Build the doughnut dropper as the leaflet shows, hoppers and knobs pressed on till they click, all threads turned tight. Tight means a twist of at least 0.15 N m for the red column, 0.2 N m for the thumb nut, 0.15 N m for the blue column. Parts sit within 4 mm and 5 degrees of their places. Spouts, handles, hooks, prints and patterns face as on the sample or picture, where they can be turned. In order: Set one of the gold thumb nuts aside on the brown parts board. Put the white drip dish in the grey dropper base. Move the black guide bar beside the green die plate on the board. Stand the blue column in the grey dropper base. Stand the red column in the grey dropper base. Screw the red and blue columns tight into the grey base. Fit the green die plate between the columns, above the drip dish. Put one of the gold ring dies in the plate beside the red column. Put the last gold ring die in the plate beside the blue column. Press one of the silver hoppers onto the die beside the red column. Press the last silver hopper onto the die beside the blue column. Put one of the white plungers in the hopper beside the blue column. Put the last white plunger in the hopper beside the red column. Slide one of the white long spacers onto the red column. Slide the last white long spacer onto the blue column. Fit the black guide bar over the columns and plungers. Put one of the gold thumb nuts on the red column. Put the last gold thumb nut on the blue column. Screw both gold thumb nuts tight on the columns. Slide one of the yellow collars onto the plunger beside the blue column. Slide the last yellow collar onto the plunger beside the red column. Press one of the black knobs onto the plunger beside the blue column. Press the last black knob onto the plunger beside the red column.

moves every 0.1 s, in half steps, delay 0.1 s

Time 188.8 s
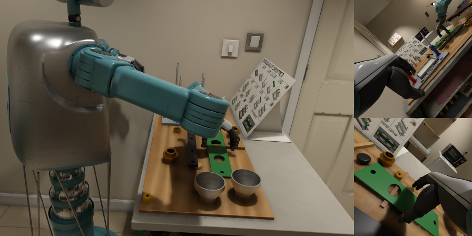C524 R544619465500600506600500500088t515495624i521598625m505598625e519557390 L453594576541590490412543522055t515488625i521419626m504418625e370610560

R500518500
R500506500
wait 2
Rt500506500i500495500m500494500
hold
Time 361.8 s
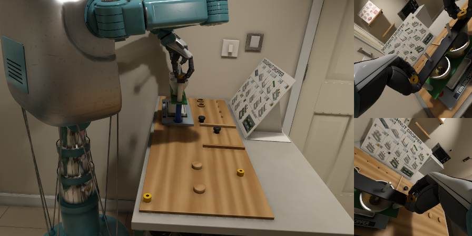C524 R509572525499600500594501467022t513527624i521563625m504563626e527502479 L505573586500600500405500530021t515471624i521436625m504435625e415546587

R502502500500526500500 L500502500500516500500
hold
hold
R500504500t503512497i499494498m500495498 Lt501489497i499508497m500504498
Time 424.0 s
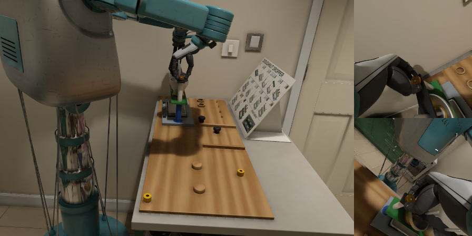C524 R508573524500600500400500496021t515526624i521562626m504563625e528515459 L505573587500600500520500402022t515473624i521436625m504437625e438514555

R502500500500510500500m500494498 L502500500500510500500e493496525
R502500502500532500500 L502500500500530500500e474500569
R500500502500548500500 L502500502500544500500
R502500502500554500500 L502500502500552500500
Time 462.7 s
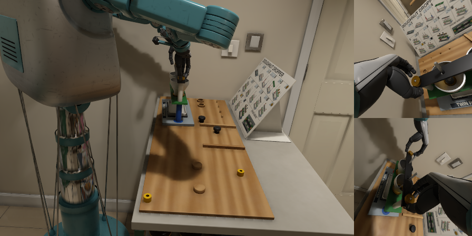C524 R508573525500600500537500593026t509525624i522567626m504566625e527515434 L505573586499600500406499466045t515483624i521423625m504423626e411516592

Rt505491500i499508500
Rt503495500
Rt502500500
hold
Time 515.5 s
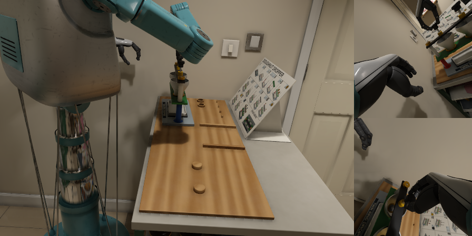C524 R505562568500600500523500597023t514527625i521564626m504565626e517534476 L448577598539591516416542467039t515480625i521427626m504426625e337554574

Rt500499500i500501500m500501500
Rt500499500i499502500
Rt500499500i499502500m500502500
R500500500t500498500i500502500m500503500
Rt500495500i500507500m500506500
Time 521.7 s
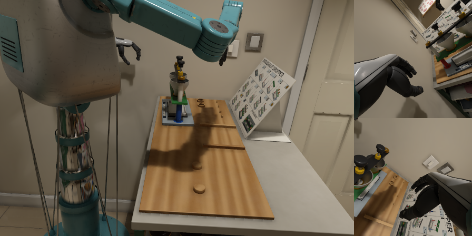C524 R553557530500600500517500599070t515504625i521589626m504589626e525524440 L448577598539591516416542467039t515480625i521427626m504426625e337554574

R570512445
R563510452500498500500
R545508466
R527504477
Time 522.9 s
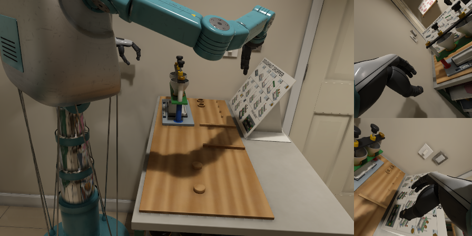C524 R570559517500600500514500599070t515504625i521589626m504589626e525522438 L448577598539591516416542467039t515480625i521427626m504426625e337554574

hold
hold
hold
hold
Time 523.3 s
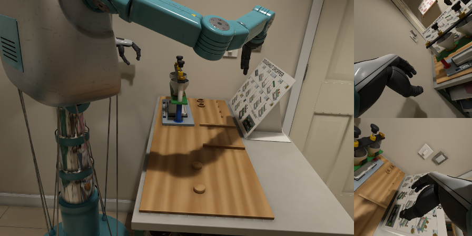C524 R570559517500600500514500599070t515504625i521589626m504589626e525522438 L448577598539591516416542467039t515480625i521427626m504426625e337554574

done
